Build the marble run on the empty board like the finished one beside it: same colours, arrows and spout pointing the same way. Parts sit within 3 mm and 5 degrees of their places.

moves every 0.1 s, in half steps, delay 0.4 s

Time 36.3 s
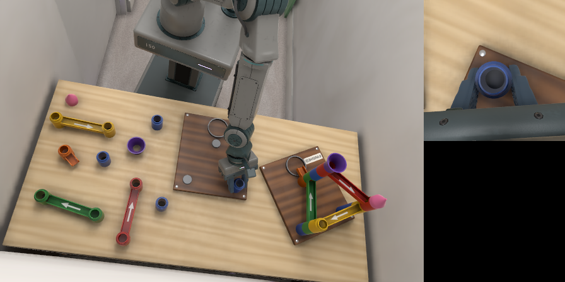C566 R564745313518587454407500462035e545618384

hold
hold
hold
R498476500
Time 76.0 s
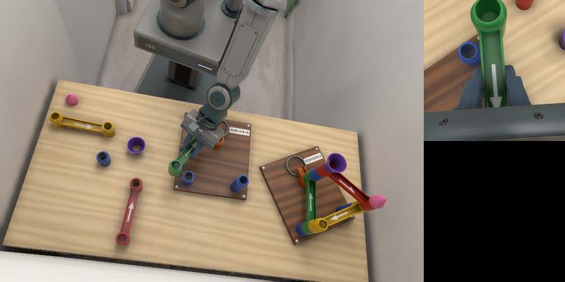C566 R521725333470586459418499558025e552603407

R522502497e504502500
R542504495e508504498
R551510493e514510497
R545516493e520516495
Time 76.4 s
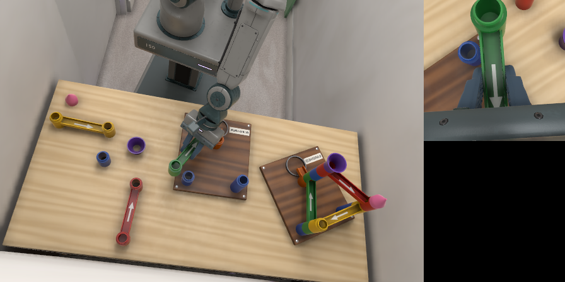C566 R521725333470586459419499558025e551603407

R530522496e522520493
R516522497e521518491
R506520498e519518491
R502518500e514514493
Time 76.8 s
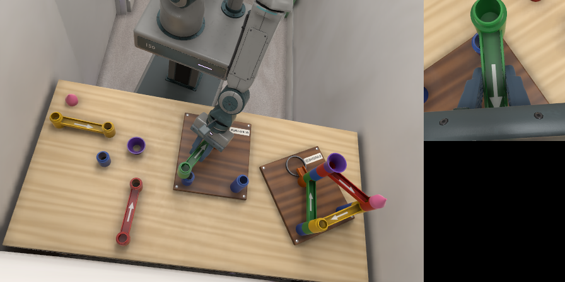C566 R529727332470586459419499558025e553604407

R500516502e512512495
R500512502e512512495
R500510500e510510497
R500510500e508508496
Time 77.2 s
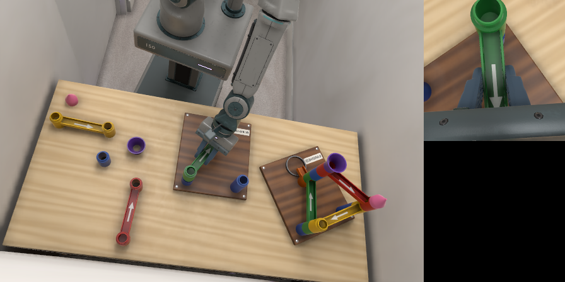C566 R532731331470586459419499558025e558607405

Re504506498
R498502500
hold
hold
